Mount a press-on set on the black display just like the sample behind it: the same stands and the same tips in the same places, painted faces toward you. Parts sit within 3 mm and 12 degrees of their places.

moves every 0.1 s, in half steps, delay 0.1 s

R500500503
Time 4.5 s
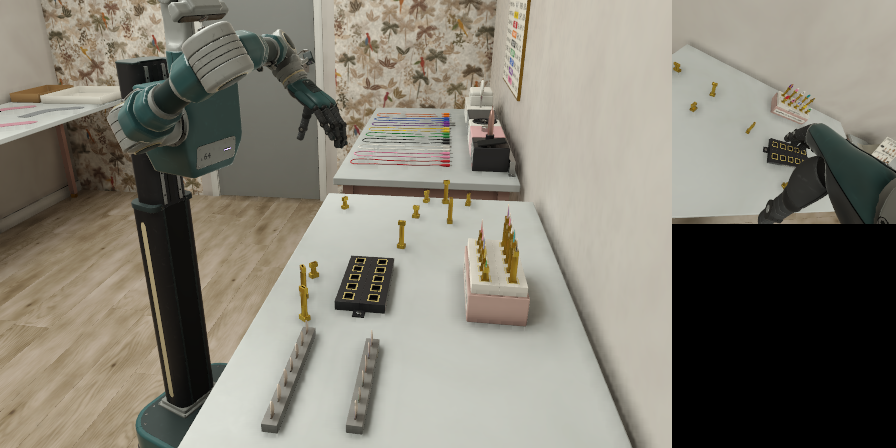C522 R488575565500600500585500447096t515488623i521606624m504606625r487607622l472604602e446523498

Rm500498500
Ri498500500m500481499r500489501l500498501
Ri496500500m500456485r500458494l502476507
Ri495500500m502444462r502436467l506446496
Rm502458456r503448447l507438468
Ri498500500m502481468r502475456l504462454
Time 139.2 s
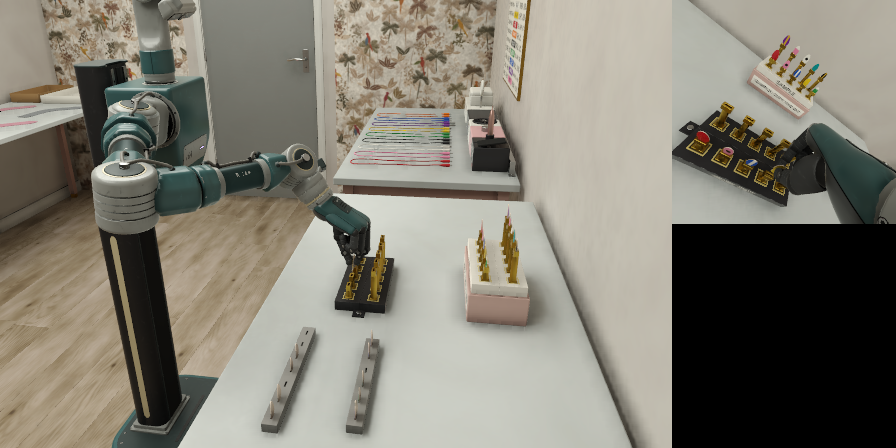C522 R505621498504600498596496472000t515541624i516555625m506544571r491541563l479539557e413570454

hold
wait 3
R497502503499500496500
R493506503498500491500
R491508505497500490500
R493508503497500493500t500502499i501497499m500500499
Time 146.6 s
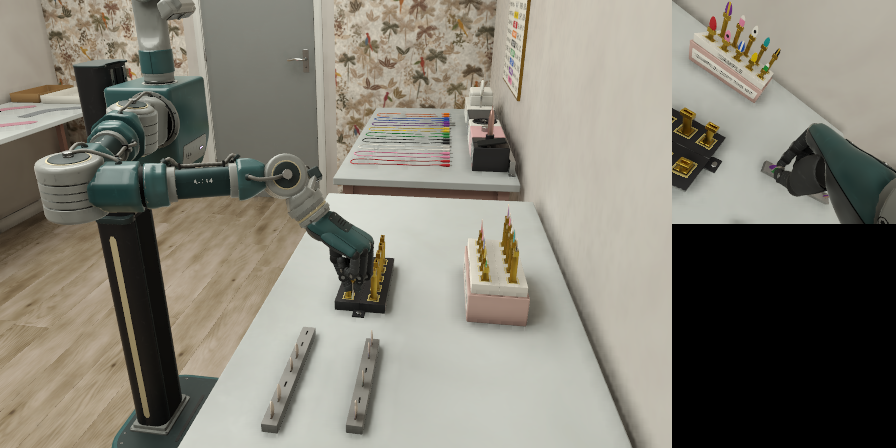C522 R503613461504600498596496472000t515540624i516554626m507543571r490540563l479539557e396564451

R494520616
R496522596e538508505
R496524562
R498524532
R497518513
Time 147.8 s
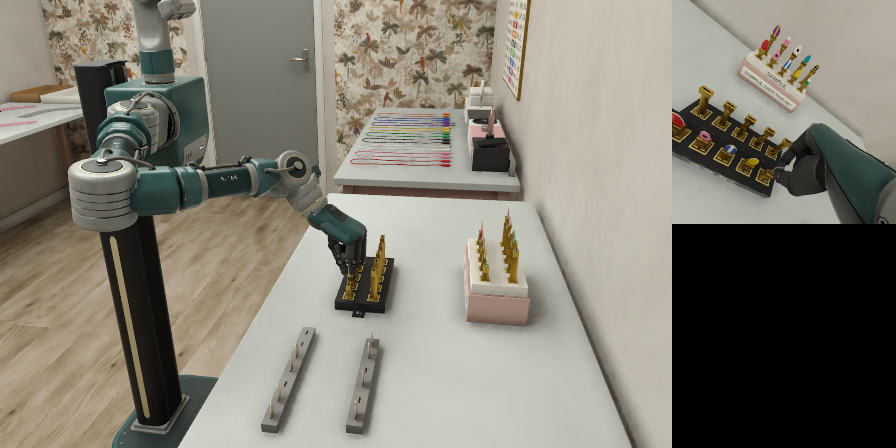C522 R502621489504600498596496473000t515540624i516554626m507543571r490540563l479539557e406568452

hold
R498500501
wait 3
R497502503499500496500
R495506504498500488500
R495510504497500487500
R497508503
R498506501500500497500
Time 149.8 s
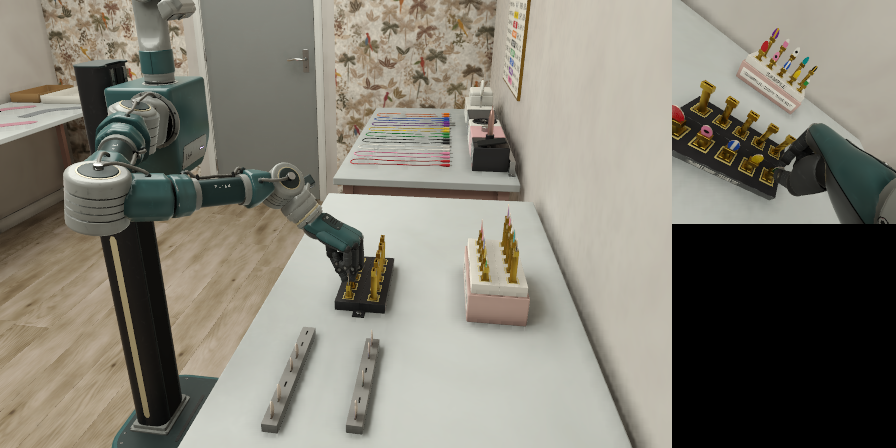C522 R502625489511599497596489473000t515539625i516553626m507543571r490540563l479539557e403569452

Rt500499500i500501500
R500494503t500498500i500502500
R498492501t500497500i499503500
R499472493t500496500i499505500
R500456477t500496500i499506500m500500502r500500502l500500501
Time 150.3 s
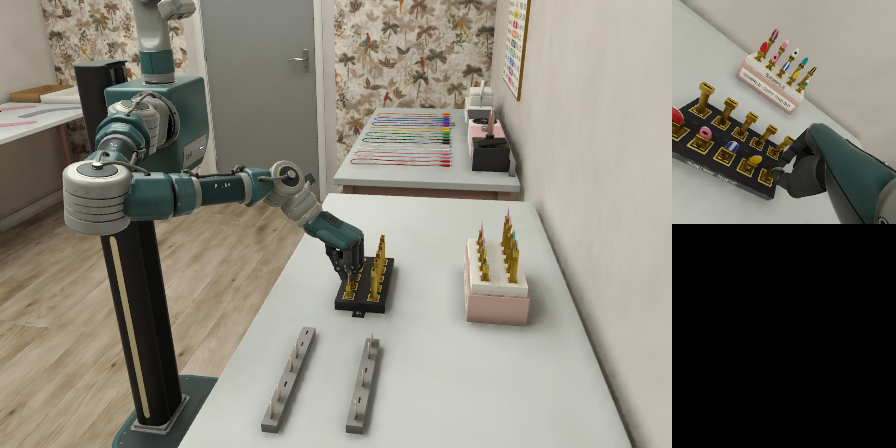C522 R502624488511599497596489473000t515537624i516556626m507543571r490540563l479539557e403569452

R500462436498500501500t500497500l500500502
R498482396500500503500i500502500m500500502r500500502
R499496372501500504500m500500502r500500502
R498504368l501500501
R499508369500500503500
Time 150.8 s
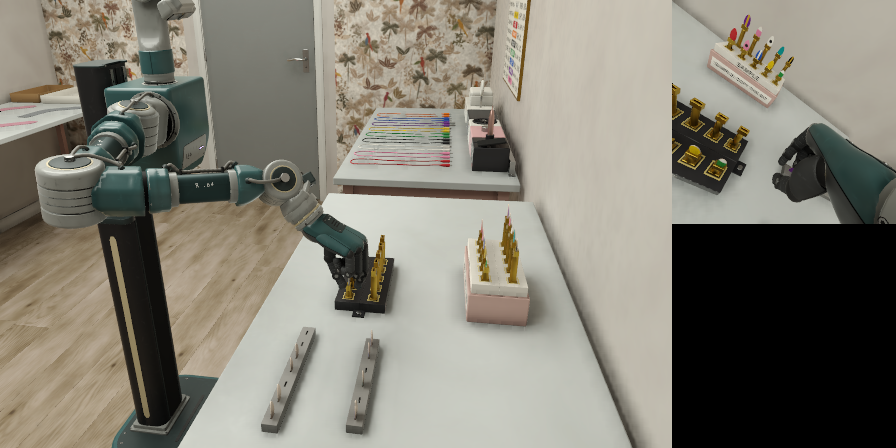C522 R502618465508600498596491473004t515533624i516561626m507543574r490540566l478539559e395566451

R498508368500500503500
R500506366500500503500
R500506366500502503500e520498499
R499508369500502503500
R499506372497500503500
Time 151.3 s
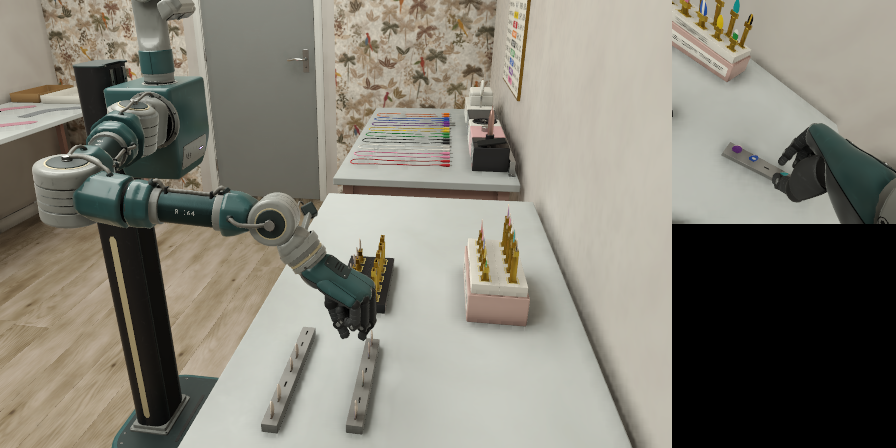C522 R502620429506600499596494472004t515533624i516561626m507543574r490540566l479539559e394565451

R498510386498500504500
R497512407
R497518443
R496524473
R497516493
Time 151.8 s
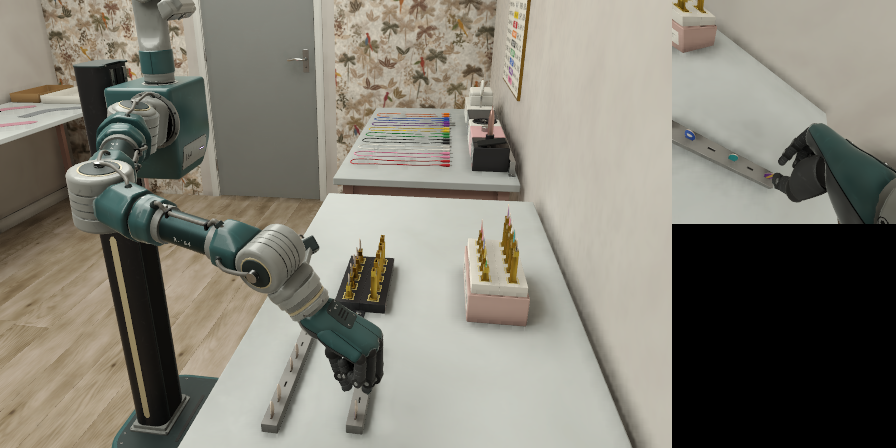C522 R502624405504600500596496472004t515533624i516561626m507543574r490540566l479539559e405568452

hold
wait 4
R498498504
hold
hold
R497512505t500505500i500493500
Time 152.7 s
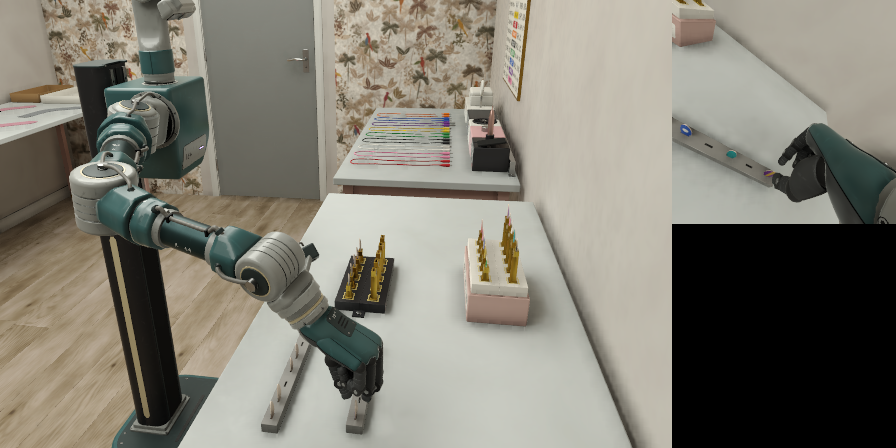C522 R502626405504600499596496472004t515533624i516561626m507543574r490540566l479539559e406569453

R498526507
R499528506t500505500i501492499
R498520504t500505500i501494499
R497512503t500504500
R498506504t501502499
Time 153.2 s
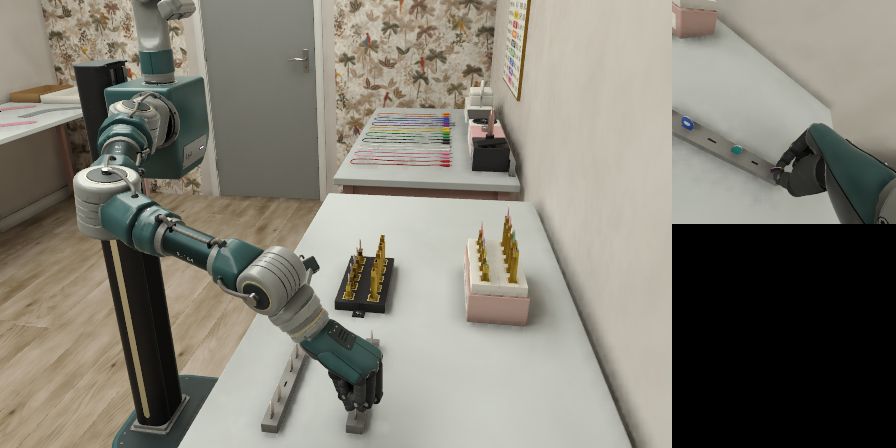C522 R502631405504600499596496472000t515539625i516553626m507543574r490540566l479539559e407571453

R498502504i501496499m500500498r500500498l500500499
Rr500500497l500500498
Rm500500497
Rt500503499i500498499l500500498
R498494504
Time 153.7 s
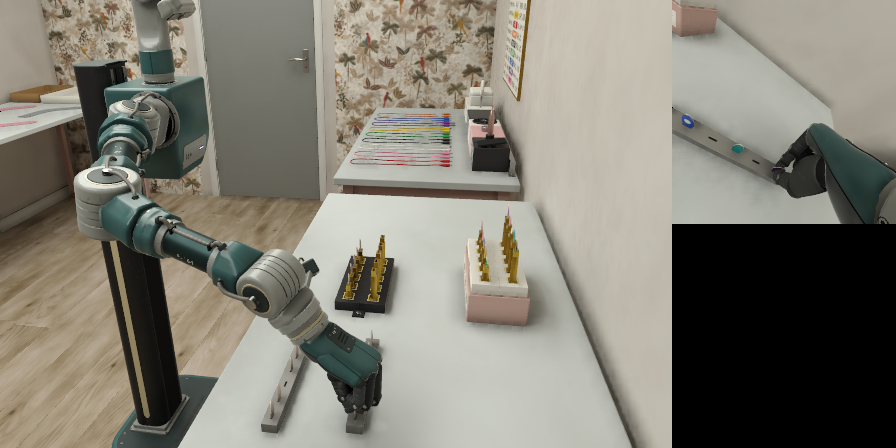C522 R502632405504600499596496472000t515538624i517552626m507543572r490540564l479539557e407571453

R500472510
R502446524
R508434561
R514442597e469474494
R520456623e478476495
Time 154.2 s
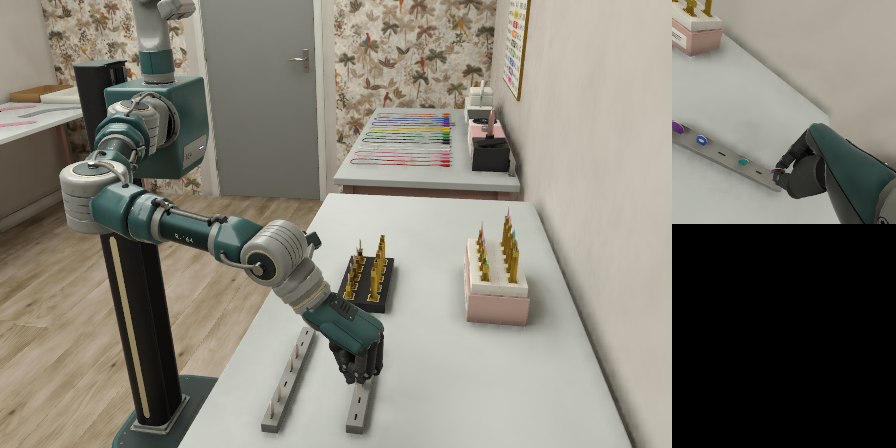C522 R504622413504600499596496472000t515537624i517550625m507543571r490540563l478539557e403568452

R522468632
R522476634
R522476634
R520476636
R520476636
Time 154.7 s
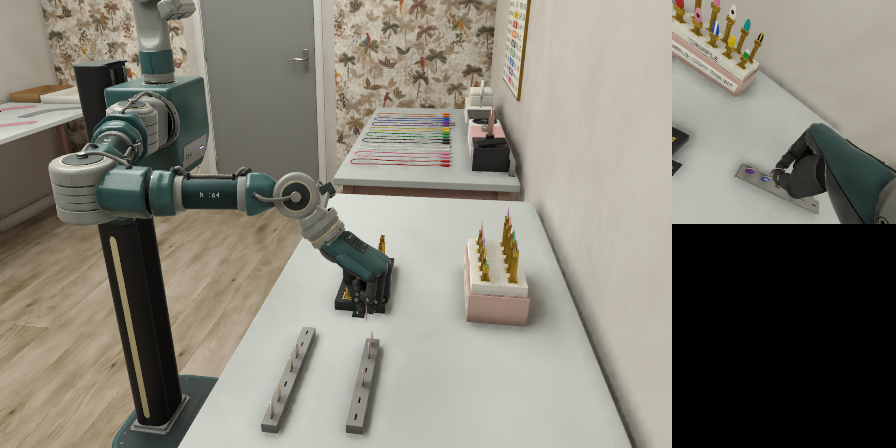C522 R509614447504600498596496472000t515537624i517550625m507543571r490540563l478539557e400564451

R522476634
R522476634e552496510
R522478634e560494513
R522478634e569494519
R522478634e577498525
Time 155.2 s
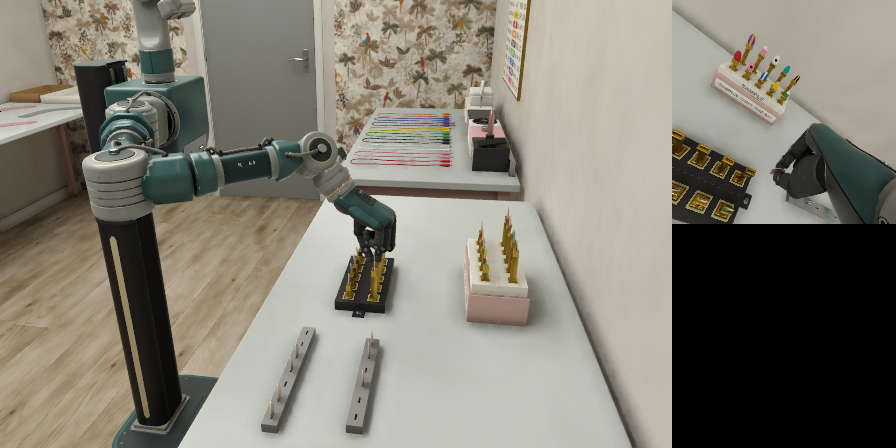C522 R515609482504600498596496472000t515537624i517550625m507543571r490540563l478539557e412564454

R520478633t502504499i500501500m500500499r500501499e582494531
R520480633
R519486629
R518502614
R512522591
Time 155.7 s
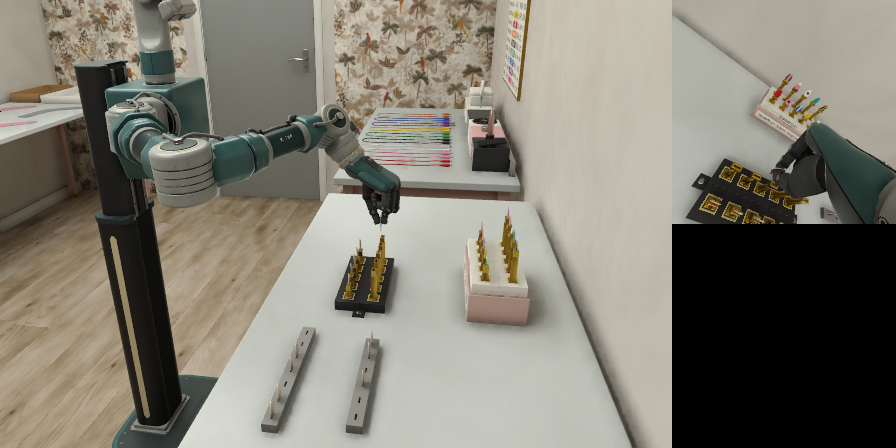C522 R521604516503600498596496472000t516537624i517550625m507543570r490541562l478539556e434563463

R506534555
R500534523500498497500
R498522507
hold
R498498504500500500500
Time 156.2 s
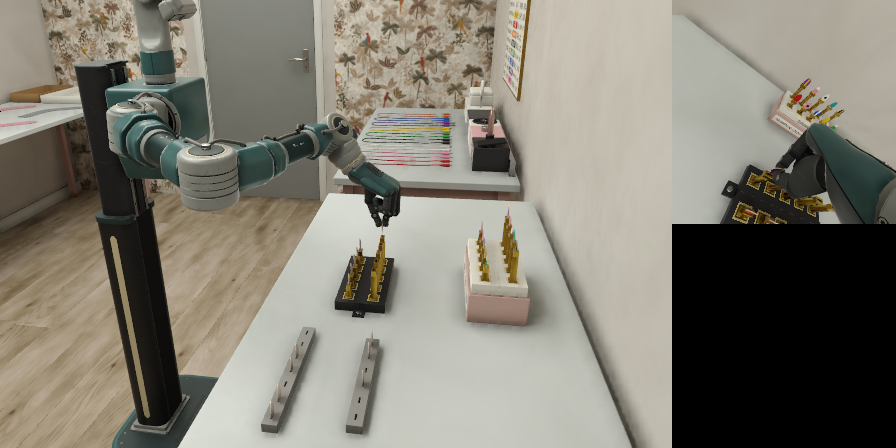C522 R522611525504600498596495473000t516537624i517550625m507543570r490541562l478539556e443567469

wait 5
R498500501
hold
hold
R498500501
hold
hold
R498500501500502500500
R498504501501504502500
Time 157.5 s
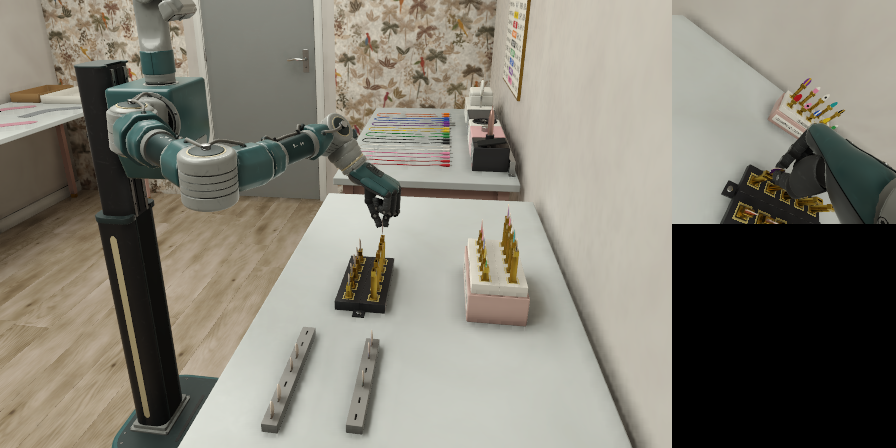C522 R522612525504600498596496473000t516537624i517550625m507543570r490541562l478539556e443567469

R501508502504506505500e501498502
R501508502e501498502
R500506503
R497508503
R498504501
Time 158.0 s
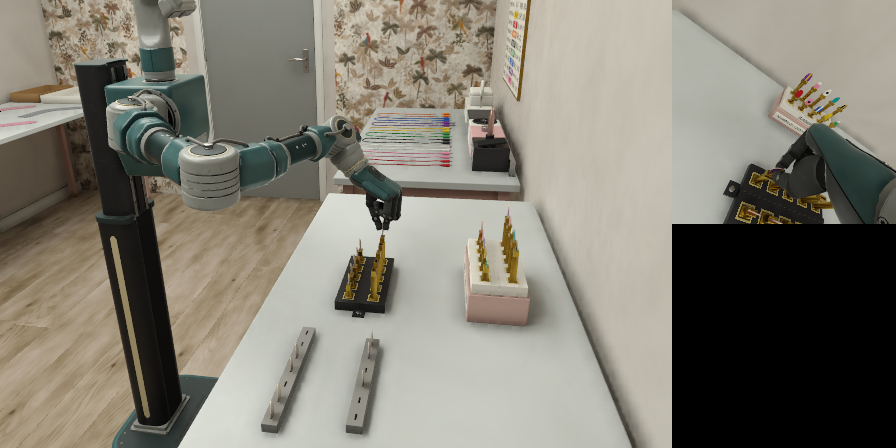C522 R523614525502600500595498470000t516537624i517550625m507543570r490541562l478539556e443567470

R498506501
R497506503
R497504503
hold
hold
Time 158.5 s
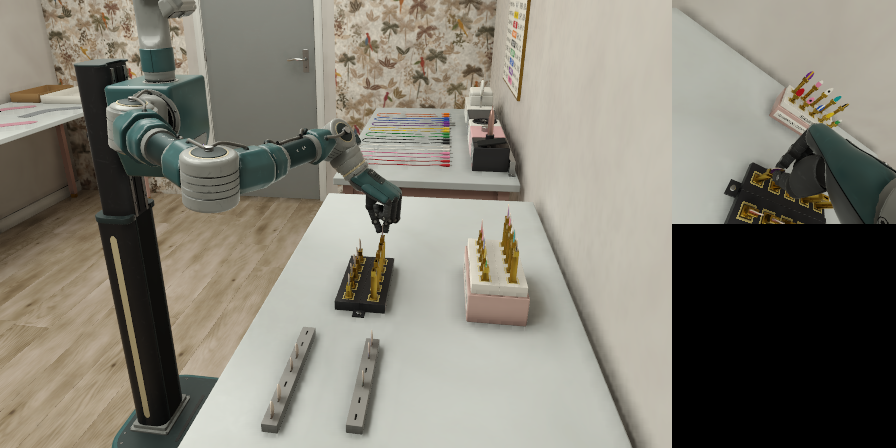C522 R523615525502600500595498470000t516537624i517550625m507543570r490541562l478539556e443568470

Rt500502499
R500496503t500501500
Rt500499500
R497496503t500499500i499502501
R497496503t500498500i499504501
R497492500t500498499i499505501
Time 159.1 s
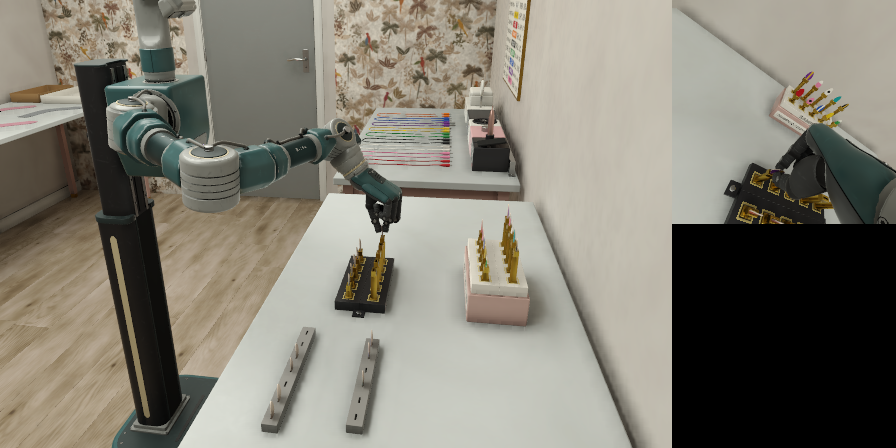C522 R523615525502600500595498470000t515534625i517550625m507543570r490541562l478539556e443568470

R492480491t500493500i499511501m500500501r500500501l500500501
R484470474t500495500i499509500m500500503r500500502l500500502
R468480441t500498500
R451500411499498498500t500502500i500502499r500500502
R440514391t500503500m500500502l501500501e394494442
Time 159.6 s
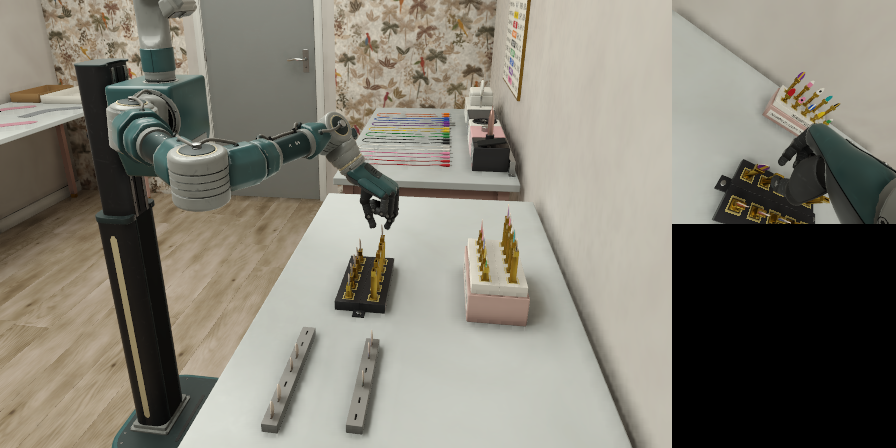C522 R520610519502600500595498470008t515529624i516561626m507543573r490541564l478539558e437566465

R438516388
R439516390r500499501
R439516390499500498500l500500501
R438518388
R438518388499498498500
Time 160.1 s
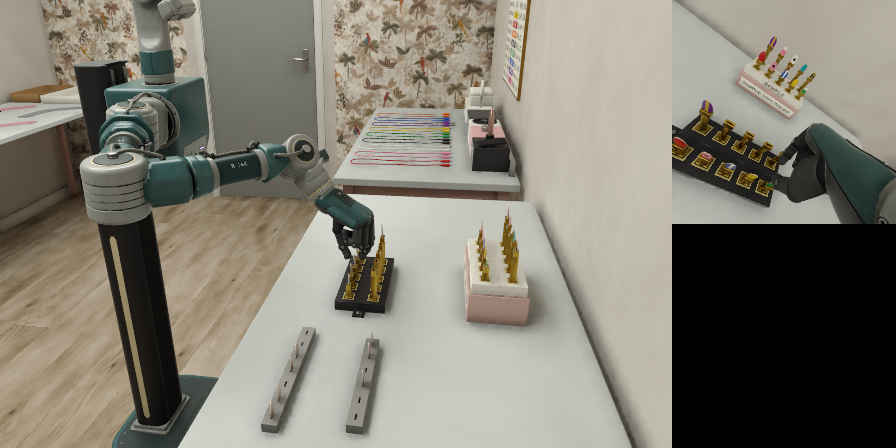C522 R504615489503600499595497470005t515532624i516561625m507543574r490540566l479539559e408565453

R440516389
R440516389
R439516390497500500500
R440516391
R447516404
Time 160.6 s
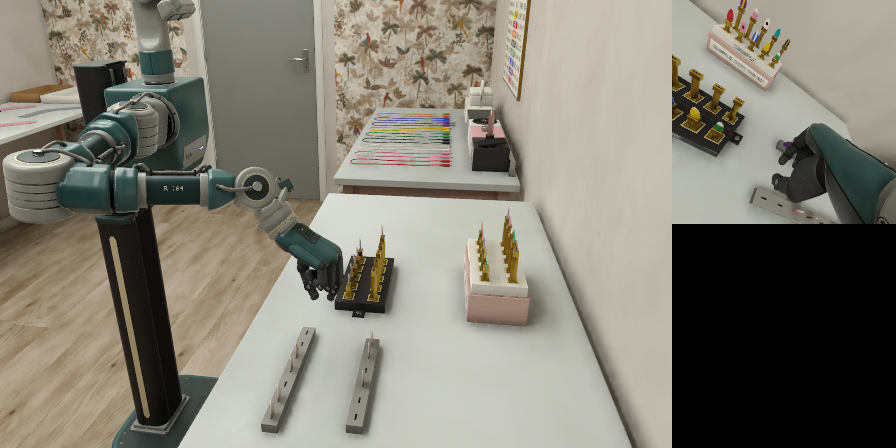C522 R488620459504600498596496472005t515532624i516561625m507543574r490540566l479539560e382563451

R457518422499500498500
R472524453
R485526479
R495518497
hold
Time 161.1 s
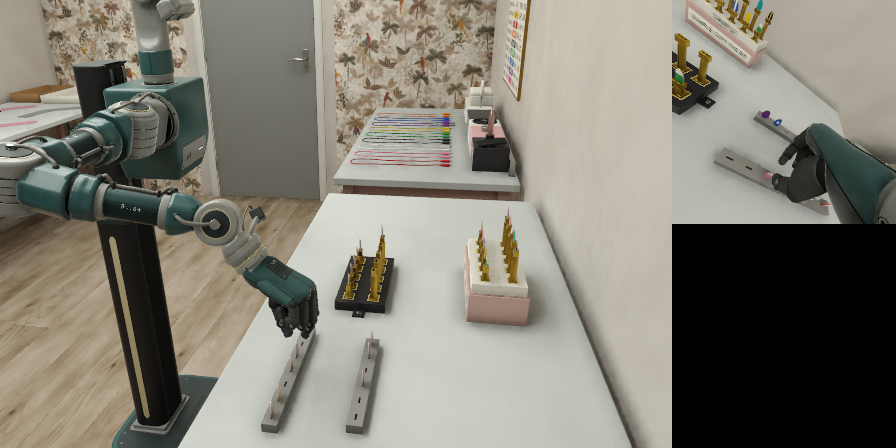C522 R479626441505600498596495472005t515532624i516561625m507543574r490540566l479539560e372561452

hold
hold
hold
R498512504t500505500i500496500
R498526504501498502500
R498528504t500505500i500496500
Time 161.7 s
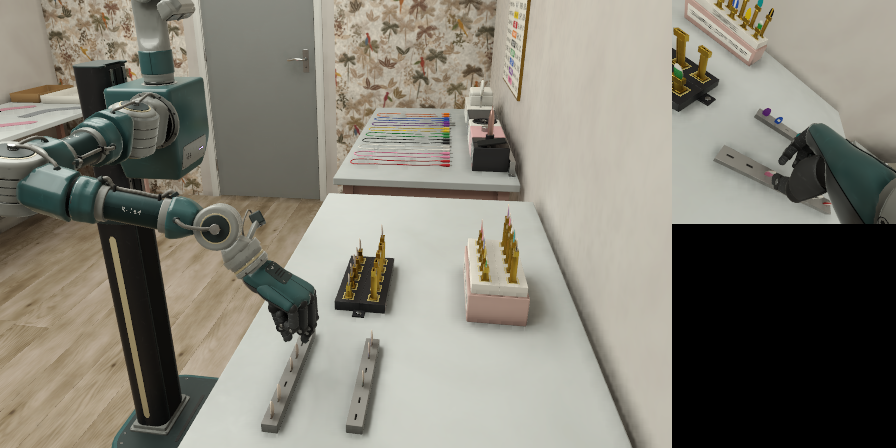C522 R479627441505600498596495472004t515533624i516561625m507543574r490540566l479539560e373561452

R498522504500500500500t500505500i501495500
R498512504t500505500
R498506504t500505500i501495500
Rt500502500
Rt500503499i500497499m500500498r500500499l500500499
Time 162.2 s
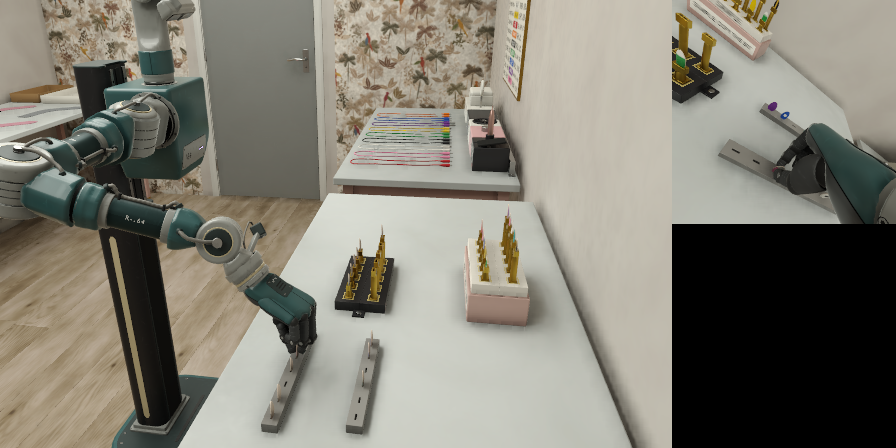C522 R479633441505600498596495472000t515540625i517555626m507543574r490540566l479539560e374561452

Rr500501498l500500498
Rm500500497
R500494503r500501498l501500498
R503476507
R510456518
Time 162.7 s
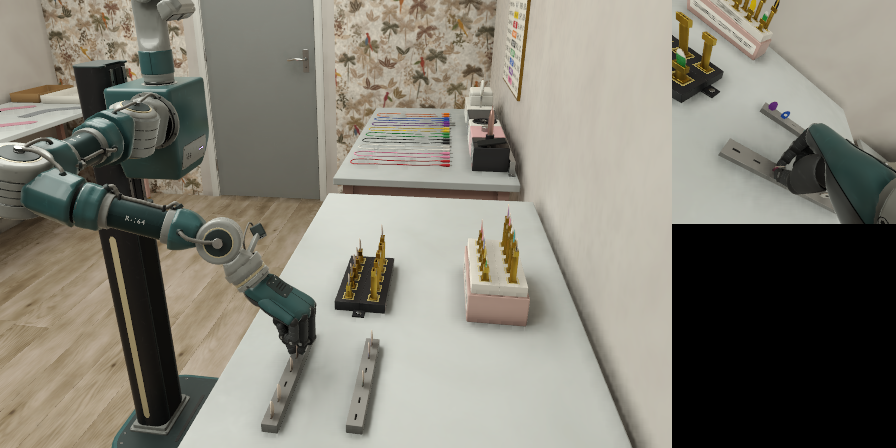C522 R479633441504600498596495472000t515540625i516555626m507543572r490541564l478539558e374561452

R525448549
R542452580
R554460598
R557466605
R559470607e577508494
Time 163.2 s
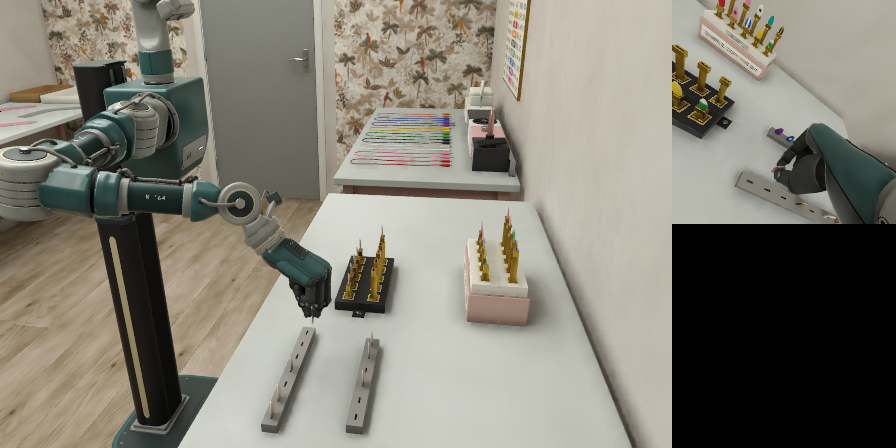C522 R487621456504600498596495472000t515540625i516555626m507543571r490541563l479539557e380562451

R557470608e586504497
R557470608e589502502
R556472607
R557470605
R559470607
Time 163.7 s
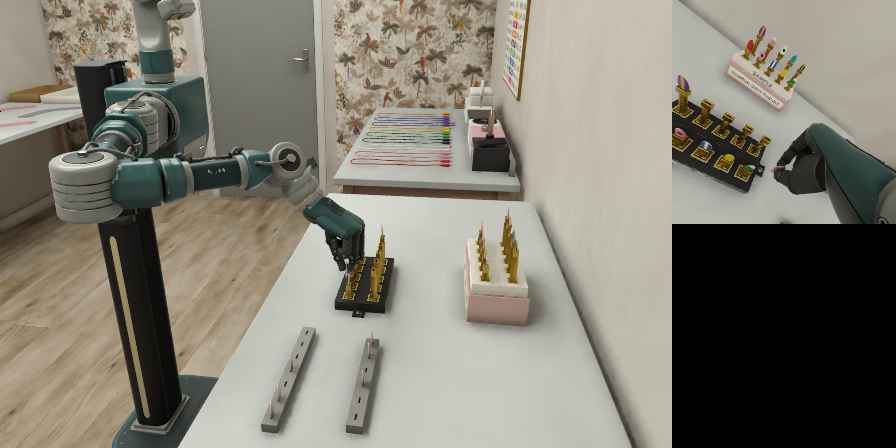C522 R502614483504600498596495472000t515540625i516555626m507543571r490541563l479539557e403564452

R557472605
R555476602e600494537
R546488589
R536502573
R521518545
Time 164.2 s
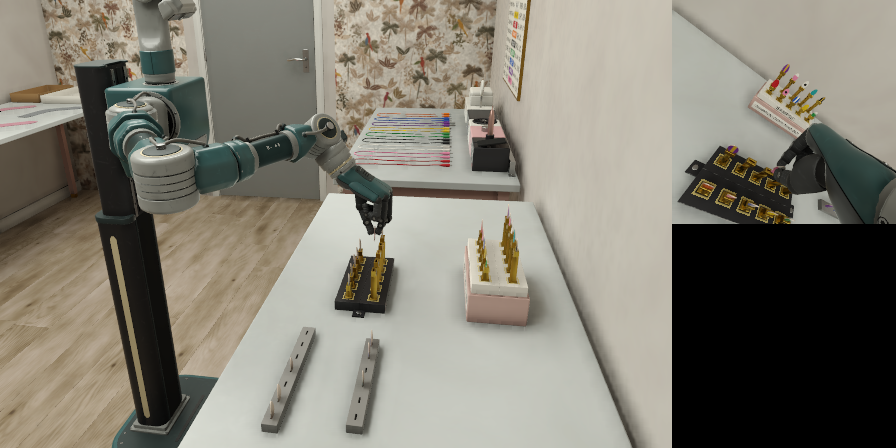C522 R517608510504600498596496472000t515540625i516555626m507543571r490541563l479539557e430564461

R506524521
R499516506502500499500
R498506504
hold
hold
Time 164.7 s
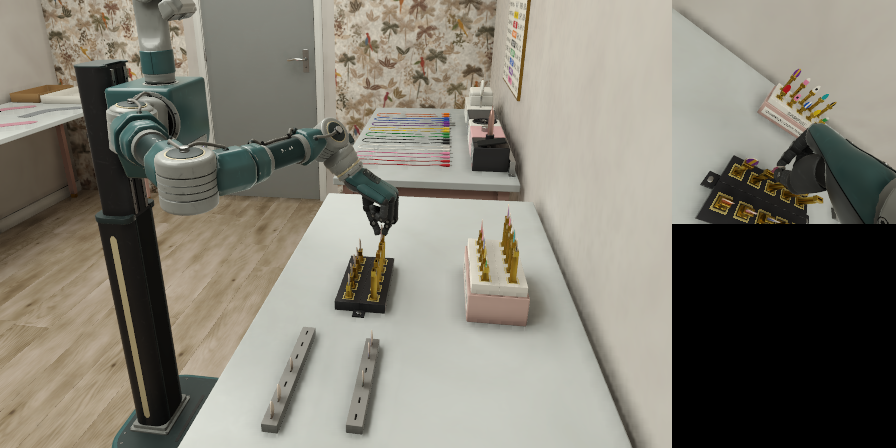C522 R520612516504600498596496472000t515540625i516555626m507543571r490541563l479539557e435566464

hold
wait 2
R497500503499496498500
R497506505494492492500
R495508507492492491500
R497508505
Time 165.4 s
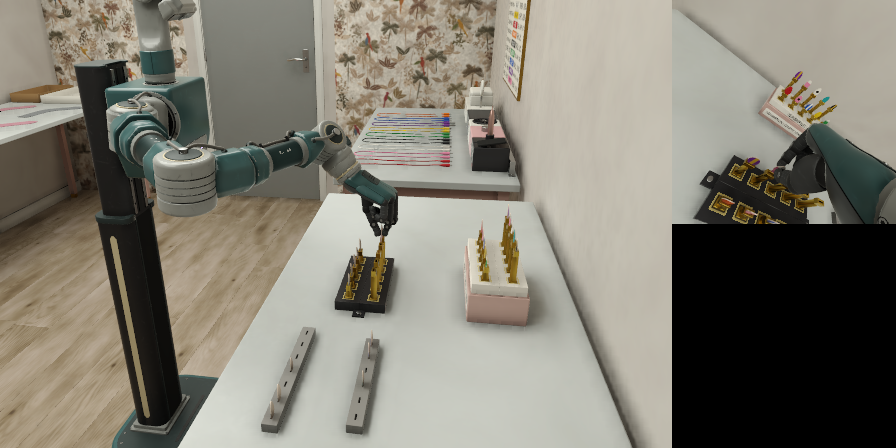C522 R520613516507600496597492476000t515540625i516555626m507543571r490541563l479539557e435567463

R498506501
R498506501
R497506503
R497506503
R498506501
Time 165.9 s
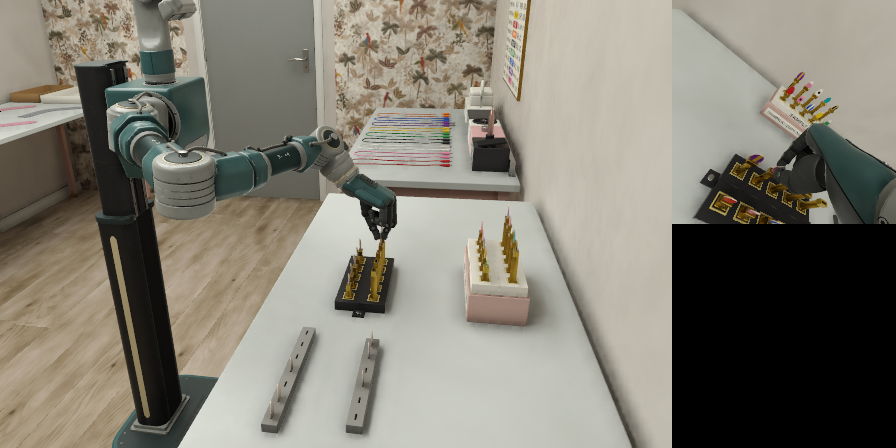C522 R520615516509600495597490477000t515540625i516555626m507543571r490541563l479539557e434568463

hold
hold
hold
R498496504t500501499i500499499
Rt500501500i500499500
R498496504t500499500i500501500
